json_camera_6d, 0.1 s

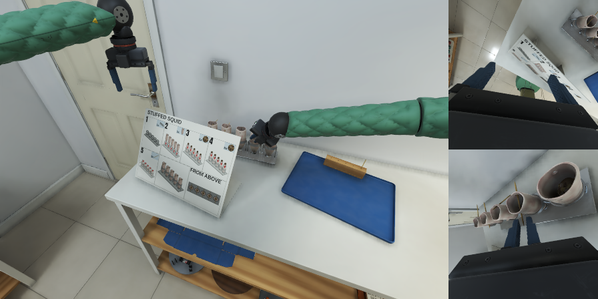R 134 -48 869, -29 17 94, 78 62 13, 14. L -298 -212 672, 0 77 63, 100 0 0, 110. Base. Camera 636, 0 -77 -63
{"right": {"position": [0.134, -0.048, 0.869], "rotation": [0.559, -0.770, 0.308, 0.777, 0.616, 0.130], "gripper": 0.014}, "left": {"position": [-0.298, -0.212, 0.672], "rotation": [0.000, -0.632, 0.775, 1.000, 0.001, 0.000], "gripper": 0.110}, "base": [0.000, 0.000, 0.000]}

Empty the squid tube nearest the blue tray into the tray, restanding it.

{"right": {"position": [0.134, -0.048, 0.869], "rotation": [0.559, -0.770, 0.308, 0.777, 0.616, 0.131], "gripper": 0.014}, "left": {"position": [-0.298, -0.212, 0.672], "rotation": [0.001, -0.633, 0.774, 1.000, 0.001, 0.001], "gripper": 0.110}, "base": [0.000, 0.000, 0.000]}
